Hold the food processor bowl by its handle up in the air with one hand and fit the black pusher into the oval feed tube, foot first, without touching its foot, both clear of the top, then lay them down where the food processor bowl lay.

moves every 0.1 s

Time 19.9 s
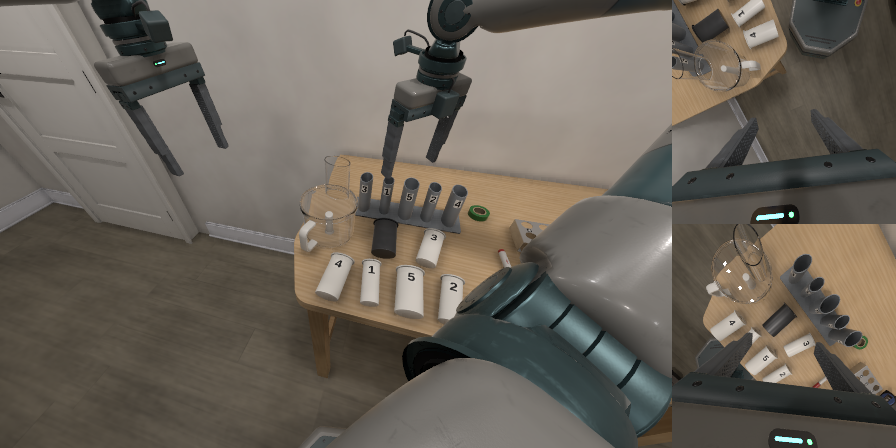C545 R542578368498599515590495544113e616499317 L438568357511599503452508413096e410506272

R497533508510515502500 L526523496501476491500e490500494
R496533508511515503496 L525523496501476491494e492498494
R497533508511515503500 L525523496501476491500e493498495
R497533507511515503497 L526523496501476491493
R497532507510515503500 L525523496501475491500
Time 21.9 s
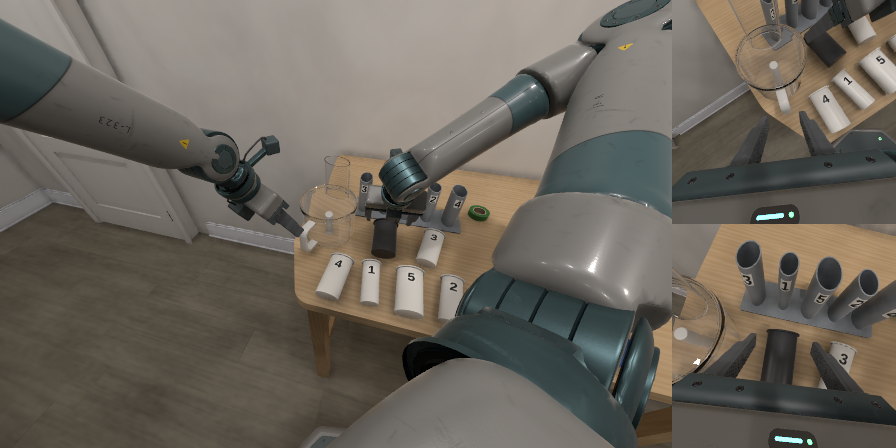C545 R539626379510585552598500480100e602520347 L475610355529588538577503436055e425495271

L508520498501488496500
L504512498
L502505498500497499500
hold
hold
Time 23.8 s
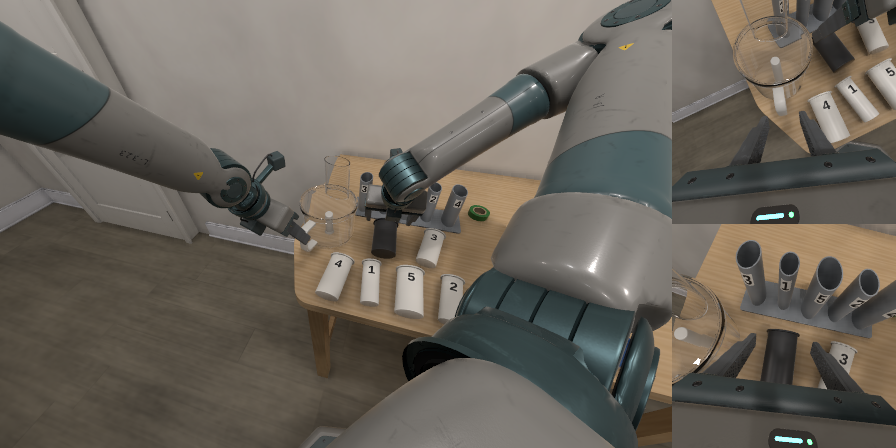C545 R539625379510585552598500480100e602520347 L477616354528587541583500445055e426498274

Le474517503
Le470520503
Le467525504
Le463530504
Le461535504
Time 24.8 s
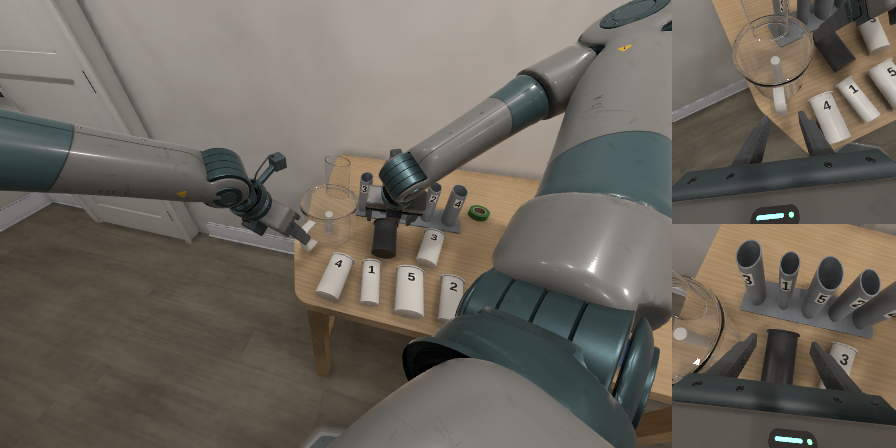C545 R539626379510585552598500481097e602521348 L478617355527587541583500445052e402521277

R503527516 L514544522501500500500
R504532519501500500490e492521514 L517552526501500500491
R504532519e492520513 L516553526
R503526516e494517510 L514543520
R502519511500500500500 L509530513
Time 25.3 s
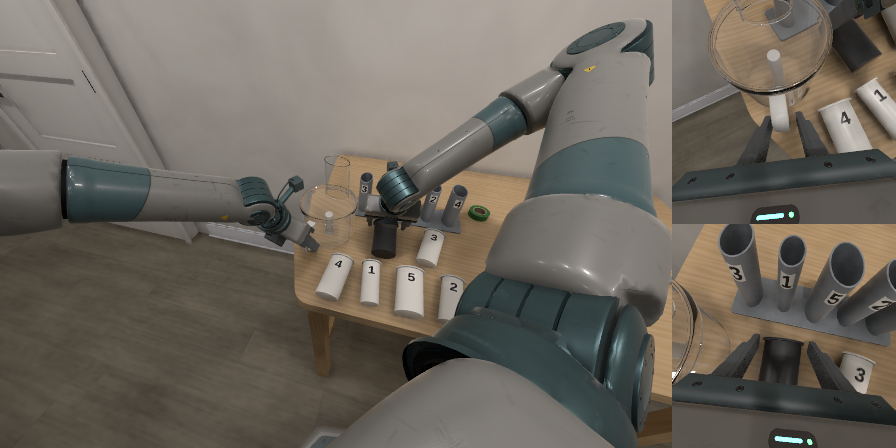C545 R540638386511585552598500480087e600528352 L483636364527587541584500445043e408538285

R502511506 L506517507
R501505502
L501503501
hold
hold
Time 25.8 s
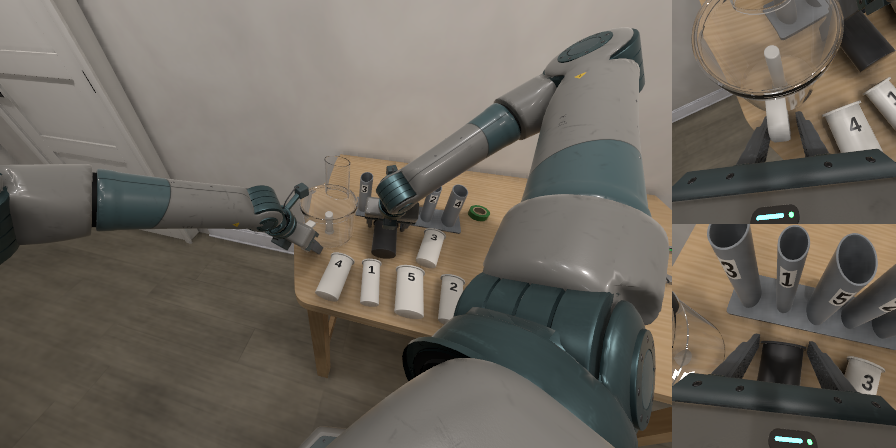C545 R541641388511585552598500480087e600530353 L485640366527587542584500445043e410542287

R500499499
R500499499500500500460 L500499498500500500460
R500499499500500500460 L500499498500500500460
R500499499500500500460 L500499498500500500460
R500499499501500500490 L500499498500500500478
R500499499501500500490
R500499499500500500490
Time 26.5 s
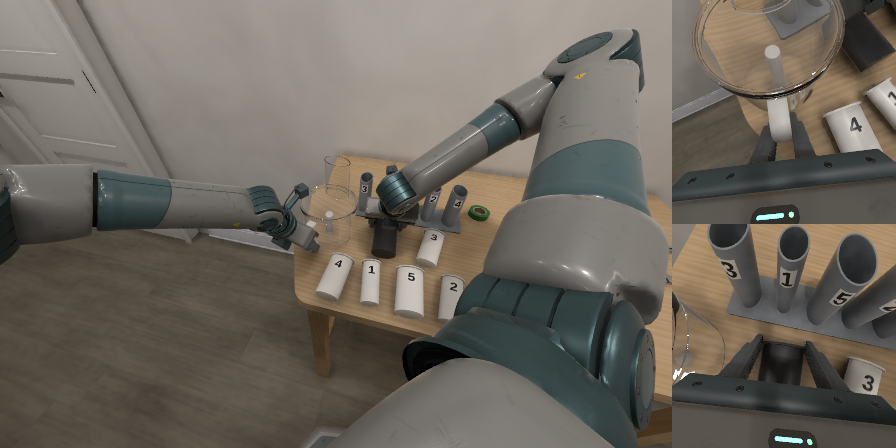C545 R541641388511585552598500480076e600530353 L485640366527587542584500445022e410542287

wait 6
R500498498
hold
R500498497
hold
R500498498
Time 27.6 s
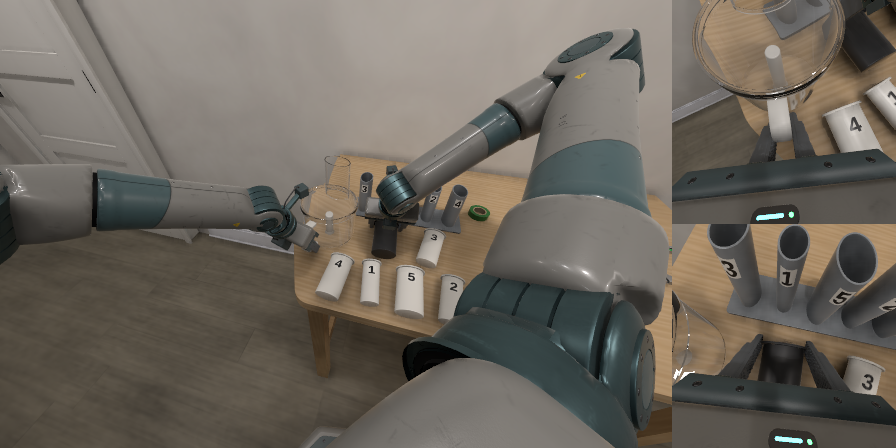C545 R541641388511585552598500480076e600530353 L485640366527587542584500445022e410542287

hold
hold
R500490499 L500493499
R500480499 L500486499
R500466499 L500474499
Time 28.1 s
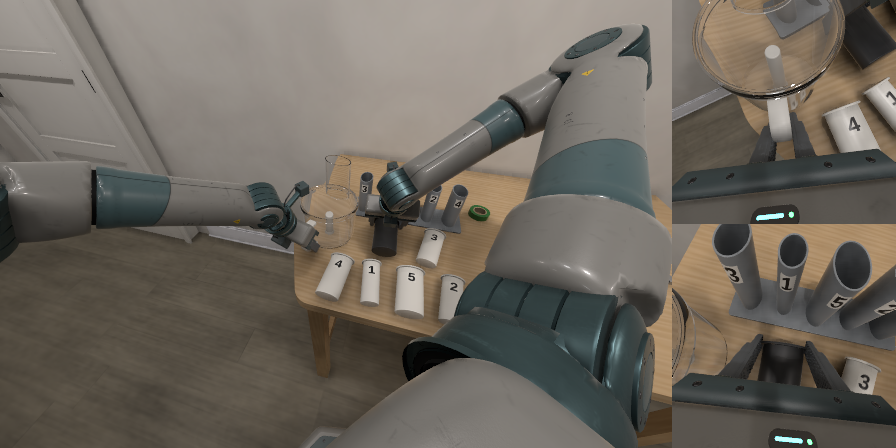C545 R541638388510585552598500480076e601529352 L485639366527588540584500445022e411542287

R500456498 L501466499
R500455497e505470483 L500464499
R500462497e502473486 L500470498
R501476498e499481491 L500479499
R500487499e498491496
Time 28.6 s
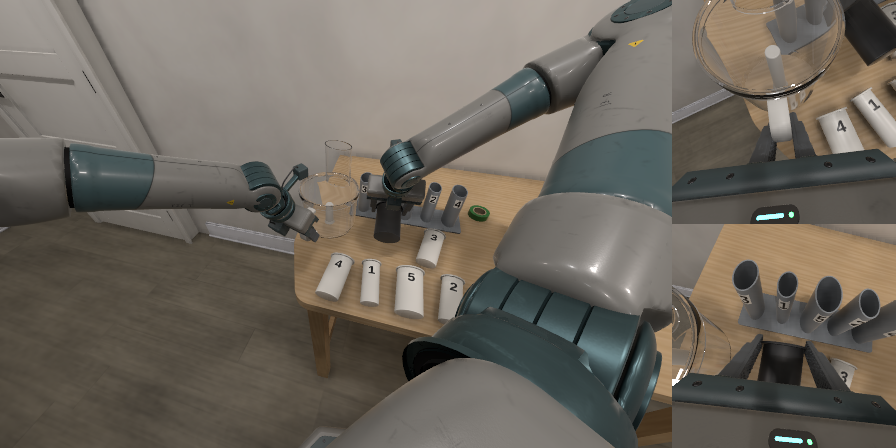C545 R541624388510585552598500480076e603519346 L485629366527587541584500445022e410535285

hold
hold
L500496499503500498500
hold
hold
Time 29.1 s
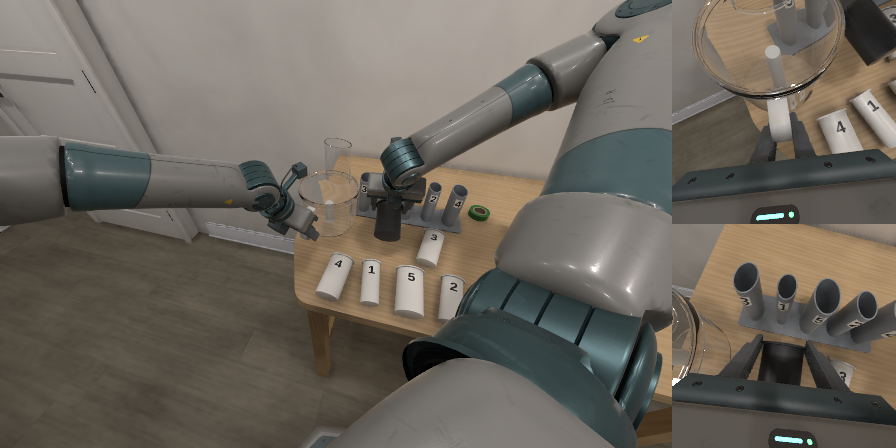C545 R541623388511585552598500480076e603518345 L485628366527587542584500445022e409535285

hold
R500495499501499501500 L499497499
R500490500503497503500 L499496499502501499500
R499481500505493506500 L498494499502503499500
R497472501507490508500e530496472 L498492498502504499500
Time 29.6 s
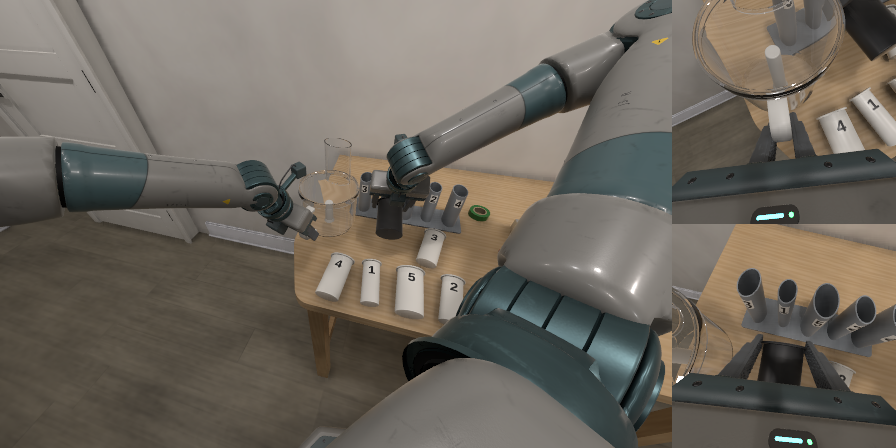C545 R541620388505583555599504485076e607518342 L485627366528587541583500444022e408535284

R496464501509487511500e528478461 L497490498502505499500
R496457502510485512500e527468451 L496489497502505499500
R497453501511484514500e529468443 L495489497502506499500
R498450501511483514500 L494489497502506499500
R499449500511483515500 L495488498502506499500
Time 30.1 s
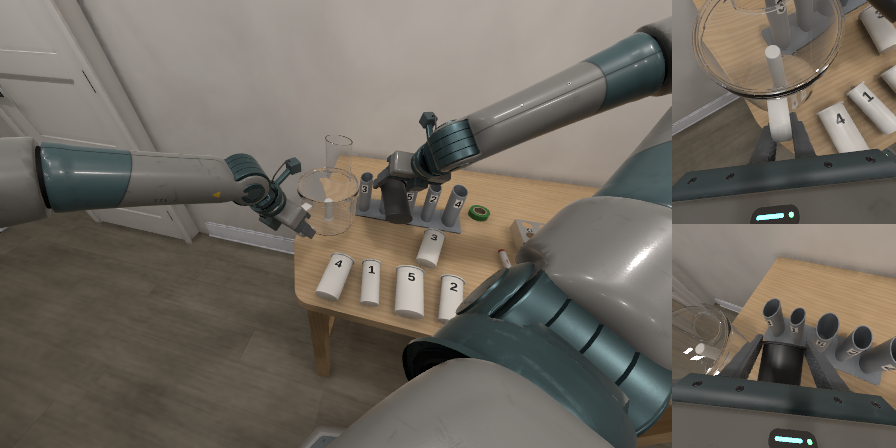C545 R539603390478573564597522508076e619508323 L483624365531587539578500437022e405536283

R499448500511482515500 L496488498502506499500
R499448500512482515500 L496489498501506499500
R498448500512482515500 L495489498501506499500
R498447499512483515500 L495489497501506498500
R498447498512483515500 L495488498502506498500
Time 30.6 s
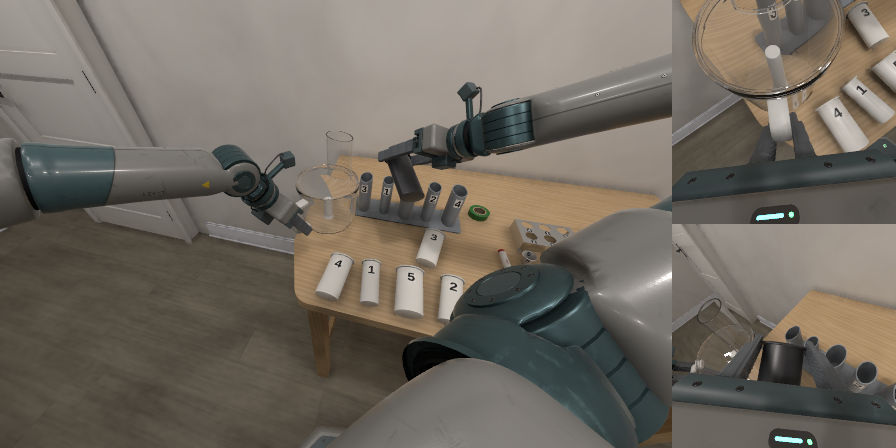C545 R538583391449555566586538535076e630506300 L481621365535587536572500430022e401537282

R497446497512483515500 L495489497502506499500
R496446497512482515500 L495488498502506499500
R495446496512482515500 L495489497501506499500
R494447496512482515500 L495489498501506499500
R492447495512482515500 L495489497501507498500
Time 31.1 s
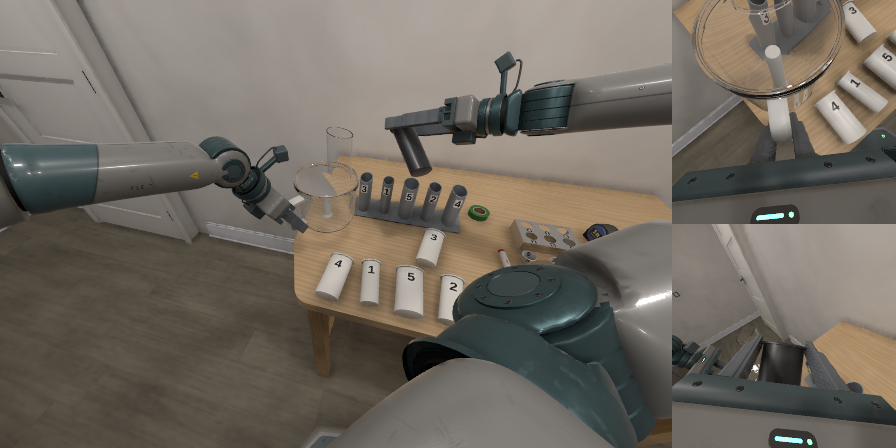C545 R536563390425532557565546560076e637512289 L479618365538587533565500424022e398539281

R490447495512482515500 L495488497502507499500
R489448494512483515500 L495489497502506499500
R488449493511483516500 L495488498502506499500
R486449492512483516500 L495489497501506498500
R484450491512482516500 L495489497501506498500
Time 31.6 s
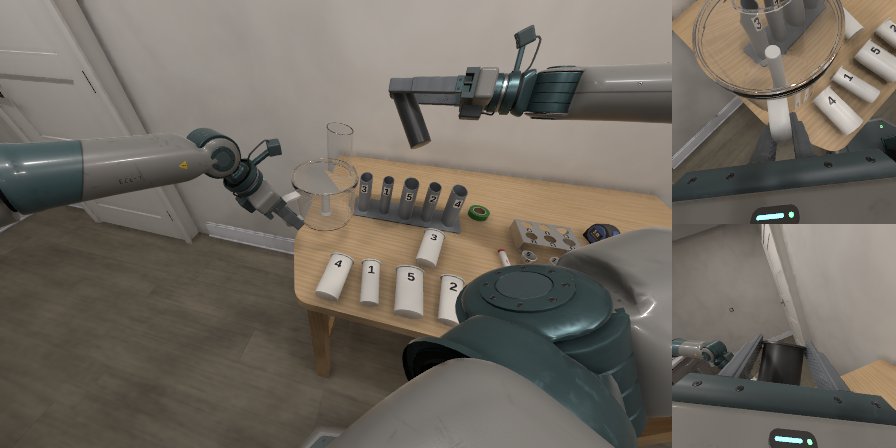C545 R532543388409507540539545580076e641522291 L477614364540586530558501419022e396540279

R482452490512482515500 L495489497501506498500
R481455489512482515500 L495489497501506499500
R479459488512482516500 L495489497501506499500
R477464488512483516500 L495489497501506499500
R475470488512483516500 L496488497501506498500
